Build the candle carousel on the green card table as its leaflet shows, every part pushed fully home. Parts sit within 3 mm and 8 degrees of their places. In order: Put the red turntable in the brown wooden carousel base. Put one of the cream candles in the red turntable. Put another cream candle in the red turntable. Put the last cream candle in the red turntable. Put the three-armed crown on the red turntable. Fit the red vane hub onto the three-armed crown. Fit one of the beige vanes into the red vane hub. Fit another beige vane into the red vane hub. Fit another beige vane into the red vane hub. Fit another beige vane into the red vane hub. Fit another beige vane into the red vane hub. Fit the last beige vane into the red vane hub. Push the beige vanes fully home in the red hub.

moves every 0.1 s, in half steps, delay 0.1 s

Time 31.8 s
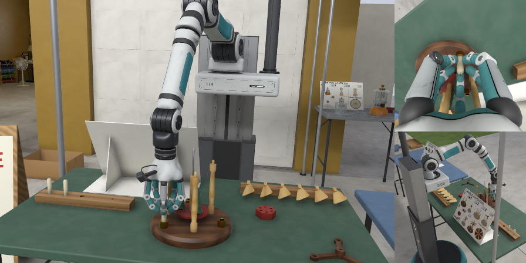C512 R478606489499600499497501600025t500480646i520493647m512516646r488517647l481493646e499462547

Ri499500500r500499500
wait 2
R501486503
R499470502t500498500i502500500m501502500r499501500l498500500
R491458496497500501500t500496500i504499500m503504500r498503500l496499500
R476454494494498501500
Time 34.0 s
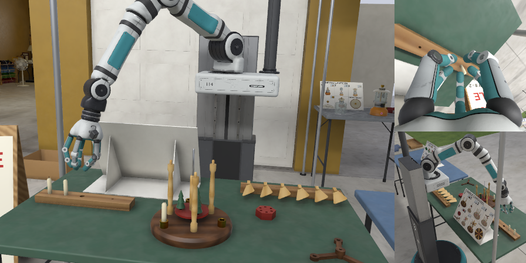C512 R401590533484598487408490539032t500476646i523492647m514520647r486519647l477492647e464451579

R423534559526472474500
R444540545518482480500
R470540528509490489500
R490526512
R498510503
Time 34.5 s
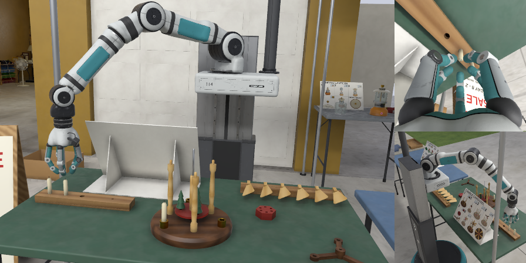C512 R388599544500600500403500523032t500476646i523492647m514520647r486519647l477492647e454469582

R501502498
R503502499
hold
hold
hold
R502510501
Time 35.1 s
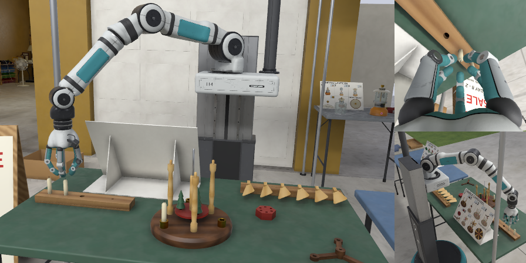C512 R388600543500600500403500523032t500476646i523492647m514520647r486519647l477492647e454470582

R499524502
R499536502
R501540503
R502536501
R502526501500500500500
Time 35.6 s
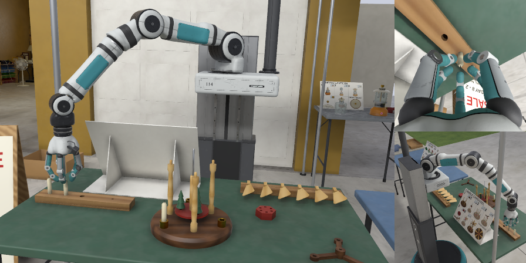C512 R388607544500600500403500523032t500476646i523492647m514520647r486519647l477492647e453476582

R502514501
hold
R500500500
Rt500502500i498501500m499499500r501498500l502501500
Rt500505500i494502500m497496500r503496500l505502500
Rr503496500
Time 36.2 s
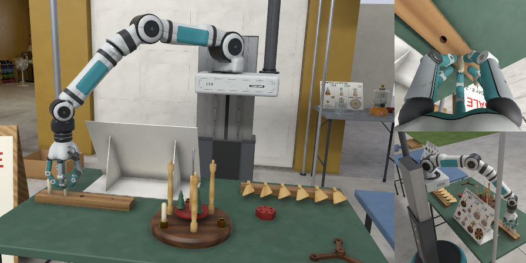C512 R388610544500600500403500523031t500477646i523493647m514520647r486519647l477493647e452479581

Rt500505500i494502500m497496500r504496500l505502500
Rt500505500i494502499m497496500r504496500l505502500
Rt500505500i494502499m497496500r503495500l505501500
Rt500505500i494502500m497495500r503495500l506501500
Rt500505500i495502500m497495500r503495500l506502500
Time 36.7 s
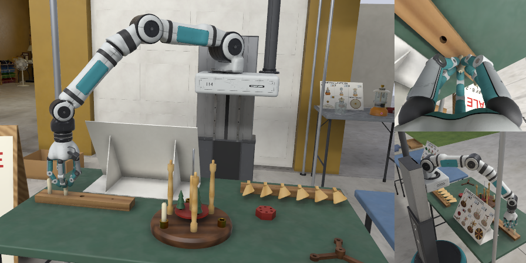C512 R388610544500600500403500523016t500485647i514495647m510514647r491513647l484495647e452479581

Rt500505500i500500499m496495500r501499499l506502500
Rt500501499i497501498m498498499r503497498l503501498
Rt500507495i487504493m493491493r508489492l511504493
Rt500513491i479507487m488484486r513481486l519506486
Rt500518489i475508482m485480482r516478482l525508482
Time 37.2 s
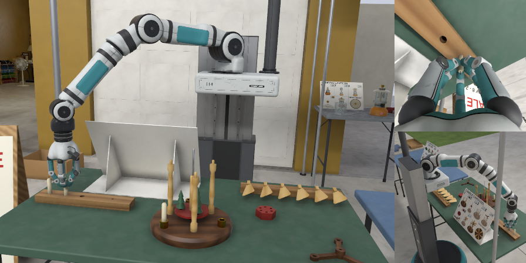C512 R388610544500600500403500523010t500488647i512496647m508511647r492511648l488496647e453479581

Rt500517490i476508483
Rm486481484
Rt500516490r515478482
hold
R502498501
R502486501
R503470499
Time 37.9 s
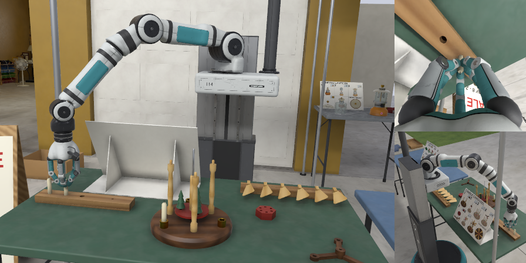C512 R388610544500600500403500523008t500489646i511496647m507510646r493510647l489496647e453479581

R509450497
R522436493
R547426483500496500500
R572420473501492498500
R590422468501490498500
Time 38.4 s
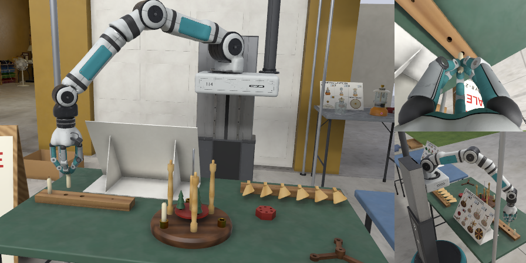C512 R393596541500600500403500522008t500489646i511496647m507510646r493510647l489496647e457464581

R597426465501486498500
R598430464498484499500
R601434463498484499500
R602436464501482498500
R602438461501482498500
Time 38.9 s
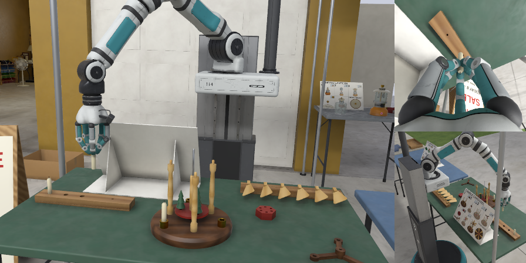C512 R419576532499600500400499509008t500489646i511496647m507510646r493510647l489496647e473440578

R602440461501482498500
R602440461501482498500
R603440463501484498500
R603442463501484498500
R605444461499482497500
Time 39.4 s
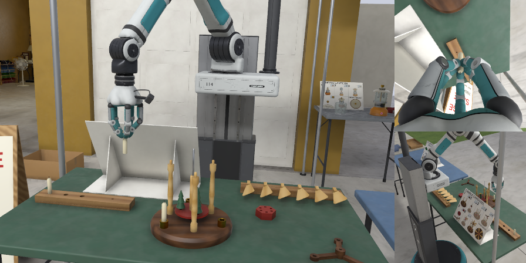C512 R447558521499600500400499493008t500489646i511496647m507510646r493510647l489496647e492425579

R606448459499482497500
R607452458500482500500
R610458460501482498500
R611468458501484498500
R614480457501484498500i477509484r514478482
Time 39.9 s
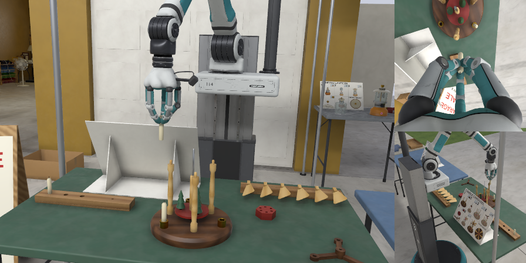C512 R480544508499600501403500474008t500489646i511496647m507510646r493510647l489496647e511417581

R614498457498482499500
R611518458498482499500
R602548461499484497500
R588574467499484497500
R567596475500482500500
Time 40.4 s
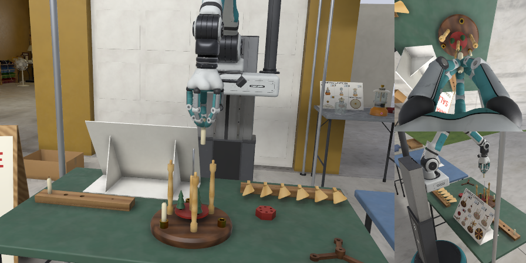C512 R507547498499600501408500461008t500489646i511496647m507510646r492510647l489496647e520419575

R548610481498484499500
R531620489498488499500
R518624495498492499500
R507622500
R501614503498498499500
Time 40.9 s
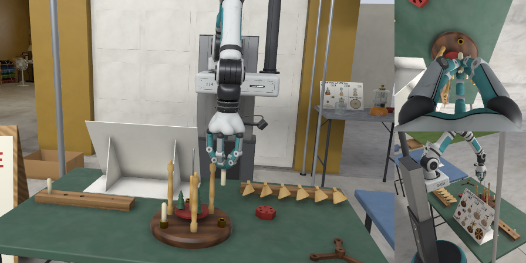C512 R520580493499600501414500449008t500489646i511496647m507510646r492510647l489496647e524440554

R496590502
R496564502
R499532502
hold
R499500502
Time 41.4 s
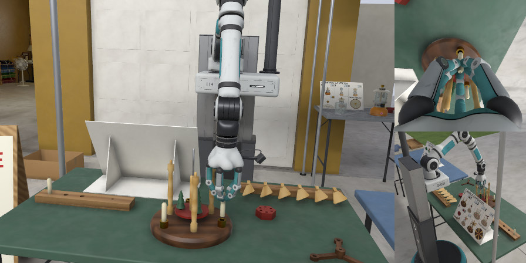C512 R520598493500600501414500448008t500489646i511496647m507510646r492510647l489496647e524450548

Rt500516489m485482484r514478483l525507482
hold
hold
hold
R499498502
hold
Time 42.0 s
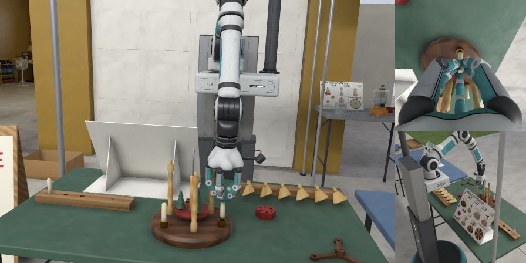C512 R520597493500600501414500448008t500489646i511497647m507510646r492510647l489496647e524449548

hold
Rt500516490i478508485
R499502502
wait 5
R501506503502500501500
R502512504
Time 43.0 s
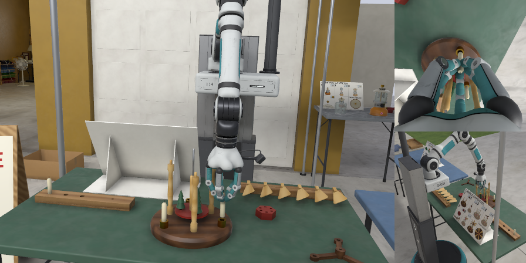C512 R520598493500600501414500449008t500489646i511497647m507510646r492510647l489496647e524450547

R501514503
R496510502
R495508504
R495508504499500502500
R498514503
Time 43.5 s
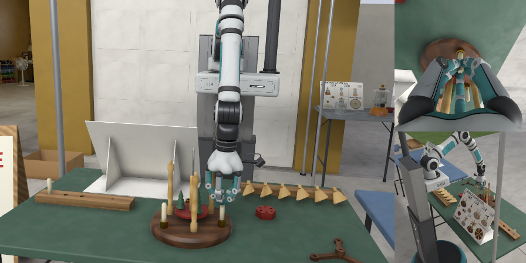C512 R520600493499600501414500448008t500489646i511497647m507510646r492510647l489496647e524452547

R502518501
R502518501
R501518503
R499514502
R499510502
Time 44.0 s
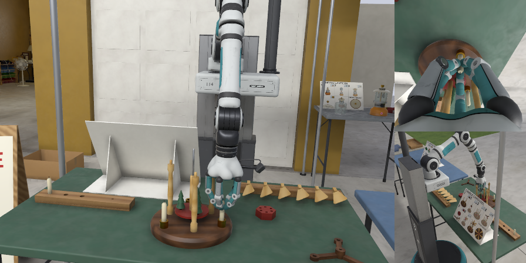C512 R520605493498600501414499448008t500489646i511497647m507510646r492510647l489496647e524455545

R499506502
Ri478507485m486481484l525508481
hold
hold
Rt500508495i488504493m492490493r508488492l514504492
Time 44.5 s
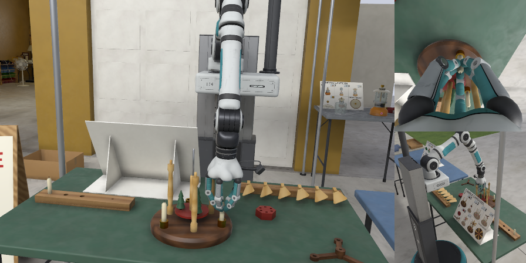C512 R520605493498600501414499448009t500488646i511496647m507510646r492510647l488496647e524455545

Rt500501500i499500500m499500500r500499500l500500501
Rt500499500i501500500m500501500r500501500l499500500
hold
Rt500499499i501500499m500500499r500500499l500500499
Rm501501499r499500499l500500499
Rt500495499i505498499m503504499r497504499l496499499
Rt500492500i508497500m505506500r496506499l493498499
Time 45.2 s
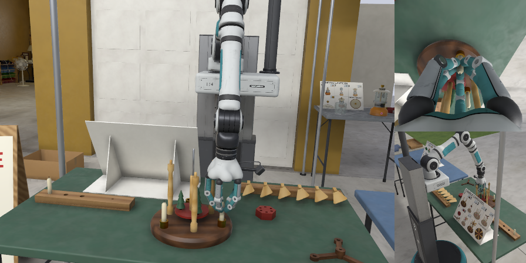C512 R520606493498600501414499448013t500486646i513496646m509512646r491512647l486495647e524456545

Rt500494501i506498501m503504501r497504500
Rt500498501i503499501r499502500l497499501
hold
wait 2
R499486502
R499470502t500498500i501500500m501501500r499501500l499500500
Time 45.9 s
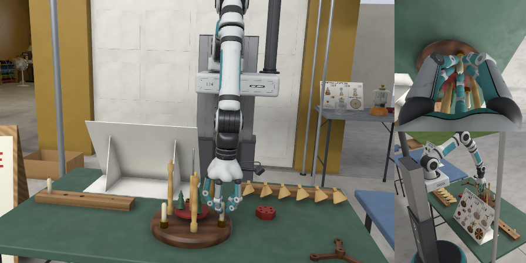C512 R520606493498600501414499448025t500480646i519493647m512517647r488517646l480493647e524456545

R499452502t500496500i504499500m502503500r498503500l497499500
R498436503496500499500
R494412506481498500500
R488394511468494501500i501500500
R477386516462492504500
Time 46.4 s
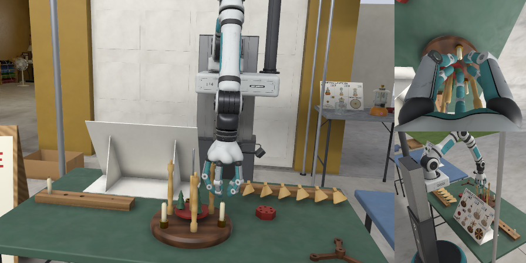C512 R519587493499600491415494448031t500476646i523493647m514519647r486519646l478493647e523436556

R465388517465490506500
R447394523481488507500
R430404526495486508500
R413424531501486510500
R399444537504488512500
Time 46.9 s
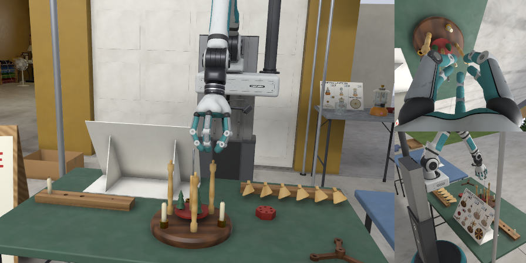C512 R508560498496596471421479442032t500476646i523493647m514519647r486519646l478493647e520419576

R390468540505488510500
R384484541505488510500
R382502542506488513500
R382512542506488513500
R384524541506488513500
